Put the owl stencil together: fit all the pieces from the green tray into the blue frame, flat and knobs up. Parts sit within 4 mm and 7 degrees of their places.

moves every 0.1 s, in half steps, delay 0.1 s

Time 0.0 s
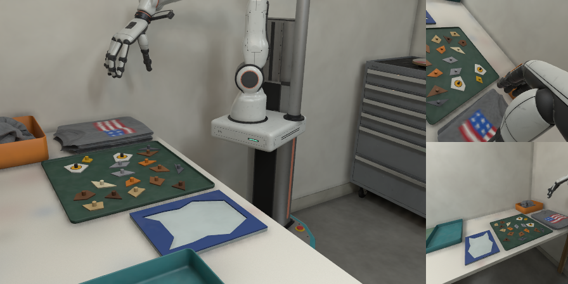C520 R428573647501600500440501420136t521485675i530648677m506649678r482650673l460647646e545493669

hold
Ri499500500m500498500
Ri497500500m500473498r500485502l500497502
Ri494500500m501437479r501441491l502469509
Ri493500499m502422446r502416458l509424494
Rm503443439r503428424l511413455
Rm502476456r501466433l506444432
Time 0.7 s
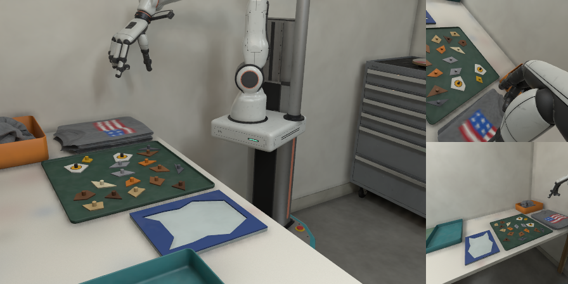C520 R428573647501600500440501420104t521484675i523646677m507573641r484574648l466590650e545493669

Rr501494464l502483451
Rm500498491l501501481
Rm500500493r501500498l500502494
Rl501502495 B502505500
B507516500
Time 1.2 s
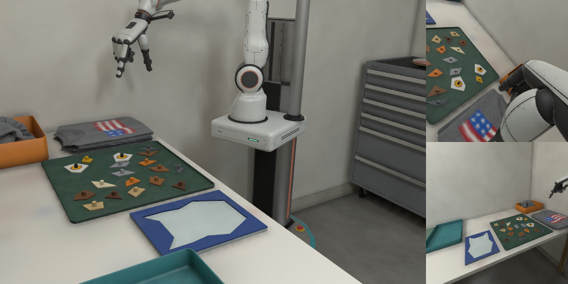C520 R428573647501600500440501420097t521484675i522643678m509561607r486557595l469555588e545493669

Rr500500499l501500498 B513530500
B517541500
B519546499
B518543499
B515536500
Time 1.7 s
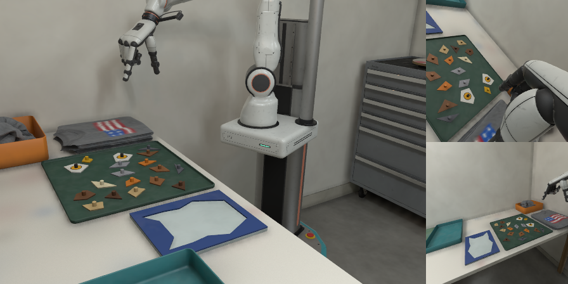C520 R438573629501600500440501420097t521484675i522643678m509562605r486556594l470555585e554493653

R500500502 B509523500
hold
hold
hold
hold
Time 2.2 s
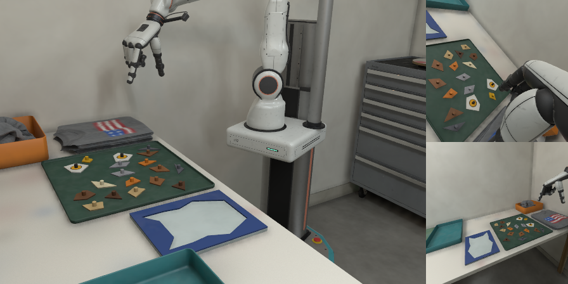C520 R443573622501600501440501420097t521484675i522643678m509562605r486556594l470555585e560493643

hold
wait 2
R500500498t500504501i499498500
R501500496500502500500t500509501i499492500
R501500488500504500500t500513501i500491500
R503498480500506502500t500513501i500493499
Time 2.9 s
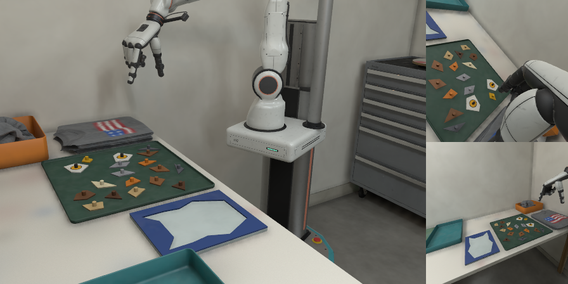C520 R443573621501600500439501421090t521489676i521638679m509562605r486556594l470555585e560493643

R503500470500508502500t500512500i500493499
R505500462500512502500t500512500i500490500
R504502458500514502500t500511500i500489500
R507502456500514502500t500511500i500489500
R507504456500512502500t500511500i500489499
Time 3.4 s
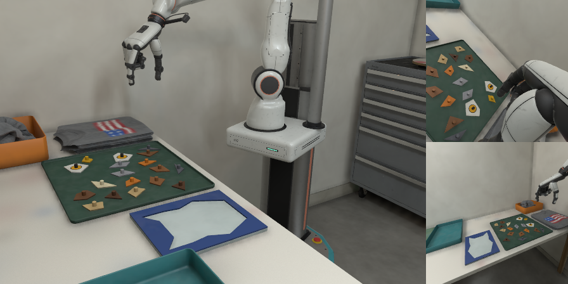C520 R443573613500600500432500427063t522508677i521623678m509562605r486556594l470555585e564493644

R508504457500512502500t500509499i500489492
R509504455498514501500t500508494i501488484
R511504455498514501500t500509487i502489480
R511506455500514502500t501508484i502490486
R511506455499514504500t500504491i502490494
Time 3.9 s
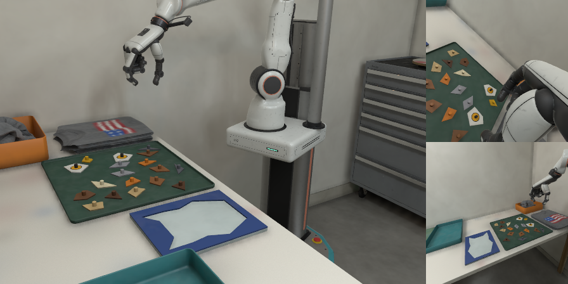C520 R445575600500600500423500436037t522524671i523603662m509562605r486556594l470555585e568494645

R513508456499512504500t501505490i501490499
R515508456498512501500t502510493i501495500
R515506456498512501500t502511494i501495500
R514508458500512502500t501509498i500496500
R517510457500514502500t500506500i500496500
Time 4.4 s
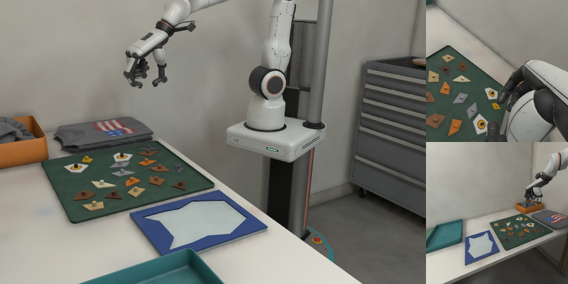C520 R448577588498600500415498447019t524537655i525592657m509562605r486556594l470555585e569494648

R517510455498514500500t500502500
R519508455498514500500t500501500
R519510457500514502500t500502500
R521510458500512502500t500499500
R521510458498512500500t501502499i501496499m500500499r500501499l500500499
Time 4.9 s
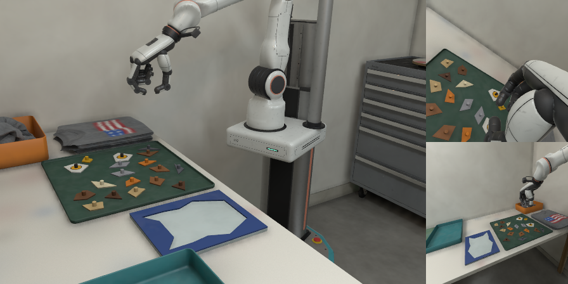C520 R453580576497600500409497459011t524542655i525589657m509562605r486556594l470555585e567494650

R523512458498514500500t500502500i500499500m500500501r500501500l501500500
R522512460500514500500t500503499i500498499m500501500
R524512459500514500500t500502500i499501500m500500501l500500501
R526512459498512501500
R526514459498512501500
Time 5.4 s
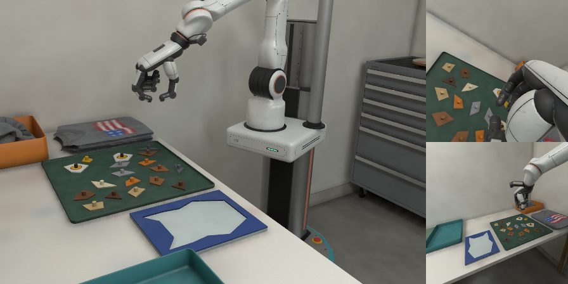C520 R459583564496600501404497471008t524545654i525587656m509562605r486557594l470555585e562493649

R526514461500512500500
R528514462500514498500
R530514462498514500500
R530514462498512500500
R530514462500512500500
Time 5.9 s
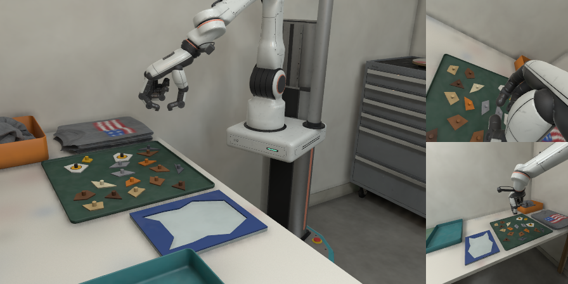C520 R466587553495600500401495484008t524545654i525588656m509561605r486557594l469555585e557493644

R530516462500514500500
R531516464499514498500
R531516466499512498500
R530514468500510500500
R525510475500508500500
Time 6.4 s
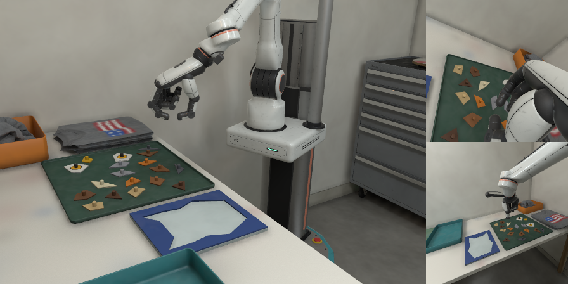C520 R475591542495600500400495497008t524545654i525588657m509561605r486557594l469555585e553493636

R521508482500508500500
R513506491
R505502497
R500498500499500498500
R500498502
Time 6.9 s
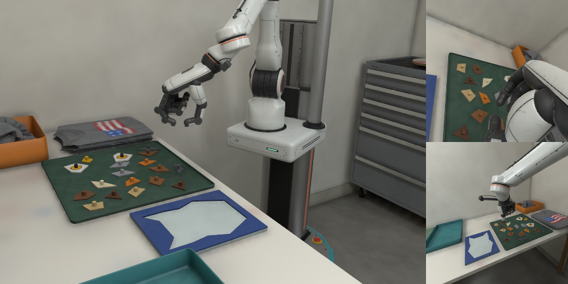C520 R479594538494600501400494503008t524545654i525588657m509561605r486557594l469555585e552494631

hold
hold
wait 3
R499498504
hold
hold
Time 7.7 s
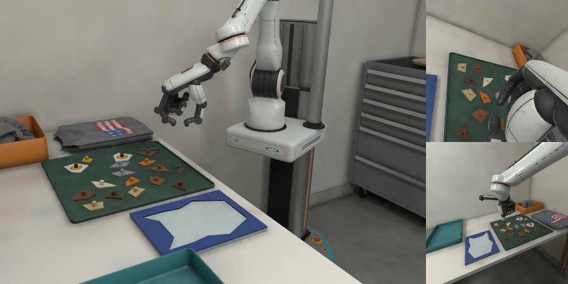C520 R479593538495600500400495503008t524545654i525588656m509561605r486557594l469555585e552494631

hold
R500502502
R500510502e500512500
R501522502e500526500
R501534502e500536500
R500544502e499540498
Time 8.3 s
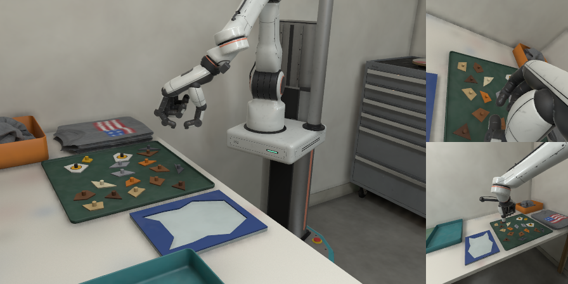C520 R479596538495600500400495503008t524545654i525588657m509561605r486557594l469555585e552497631

R500550502e499542496
R500544502e499542498
R500538502e500540500
R500538502e500540500
R500538502e500540500
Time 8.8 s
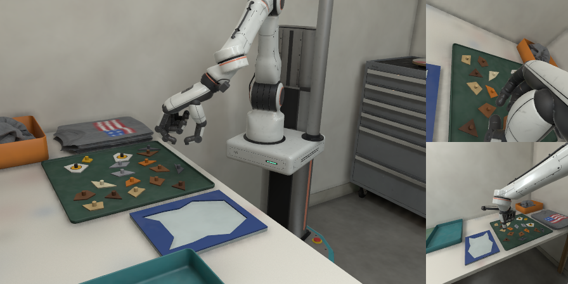C520 R479609538495600500400495503008t524545654i525588656m509561605r486557594l469555585e552508631

R500540502e500540500
R501538502e500540500
R501538502e500540500
R500538502e500540500
R500538502e500540500
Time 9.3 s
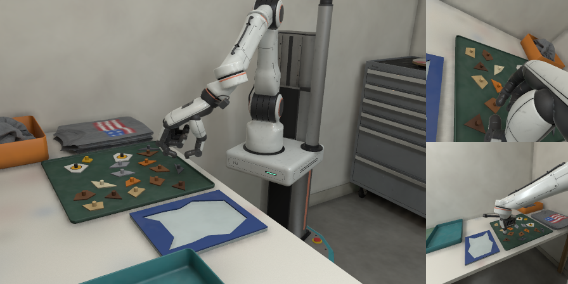C520 R479620538495600500400495503008t524545654i525588657m509561605r486557594l469555585e552519631

R500536502e500540500
R500536500e500540500
R500536500e500540500
R500530502e501540502
R500518502e503530505
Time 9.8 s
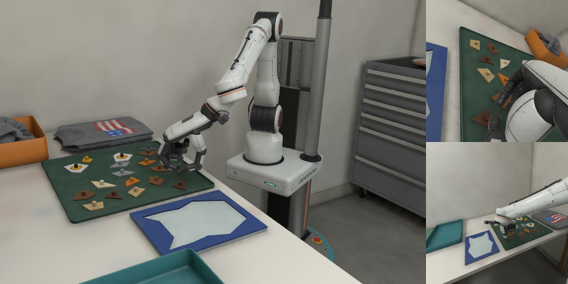C520 R479631538495600500400495503008t524545654i525588656m509561605r486557594l469555585e552530631

hold
hold
hold
hold
hold
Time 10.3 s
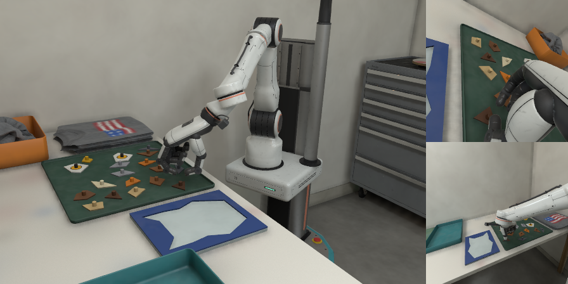C520 R479633538495600500400495503008t524545654i525588657m509561605r486557594l469555585e552534631

R501500502
R501504504
R499508506
R499508506
R499508504502500500500
R500510502
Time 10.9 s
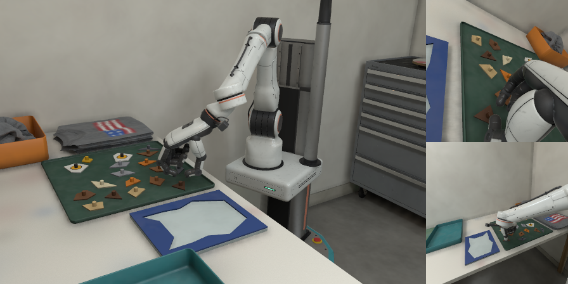C520 R479635539495600500400495503008t524545654i525588657m509561605r486557594l469555585e552534631

R500510502
R501510502
R501510502
R500510502
R500508502
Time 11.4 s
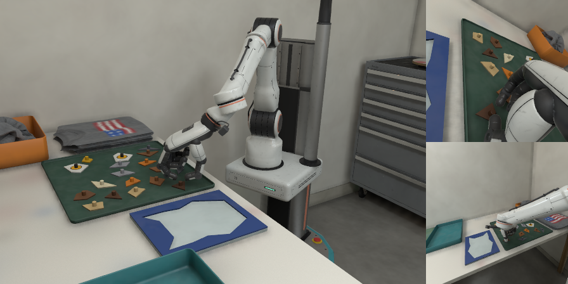C520 R479638539495600501400495503008t524545654i525588656m509561605r486557594l469555585e552534630

R500508500
R500508500
R500506502
R500504502
R500502502
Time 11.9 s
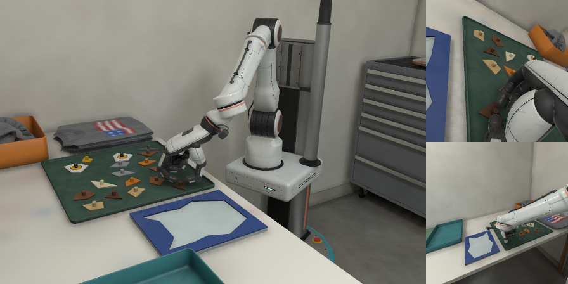C520 R479640539495600501400495503008t524545654i525588657m509561605r486557594l469555585e551534629

R500502502
R500502502
R501502502
R501504502
hold
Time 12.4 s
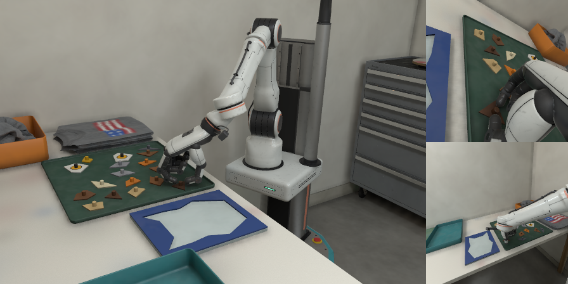C520 R479641539495600501400495503008t524545654i525588656m509561605r486557594l469555585e551534629

R500504500
hold
R500502502
R500504502
R500504502
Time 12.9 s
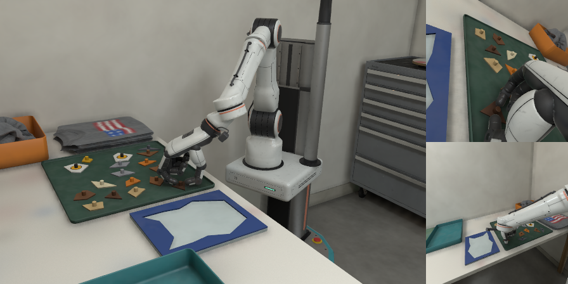C520 R479642539495600501400495503008t524545654i525587656m509561605r486557594l469555585e551535628

R500498502
hold
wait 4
R499498504
Rt500502500i500498500
Rt500504500i501495500
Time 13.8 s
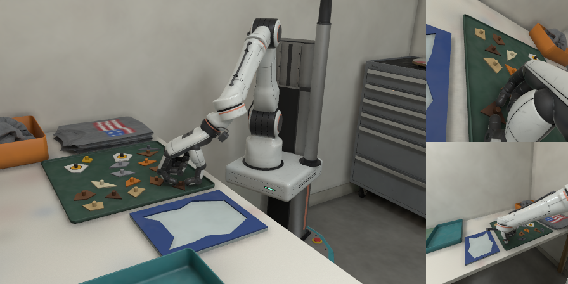C520 R479642539495600501400495503008t524545654i525588656m509561605r486557594l469555585e551535628

R500498502t500504500
Rt500504500i501495500
Ri500495500
Rt500503500i500495500
Rt500503500i500498500
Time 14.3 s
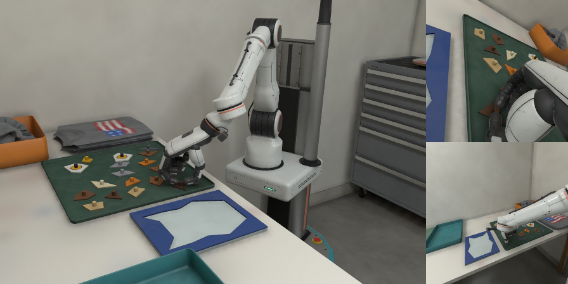C520 R479642539495600501400495503000t524550654i526582657m509561605r486557594l469555585e551535629

Rt500500499i500499499m500501499r500500499l501500499
Rt501502498i501497498m500500496r500500496l501500496
Rm500500495
Rt500504499i500496498m500500495r500500496l501501496
Rm500500495r500500496l501501496
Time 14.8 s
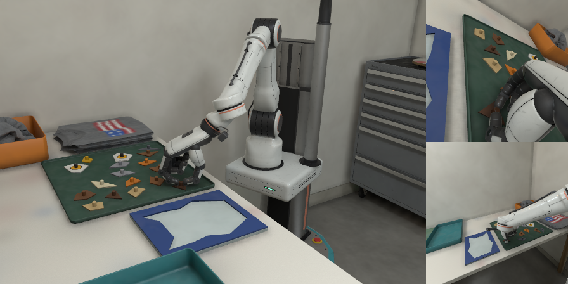C520 R479642539495600501400495503000t525551654i526580656m509562601r486557590l470556582e551535629

R500500502m500500496r500500496
Rm500500496r500501496l500501497
Rm500500496r500501496l500501497
hold
Rm500501497r499501497l500501497
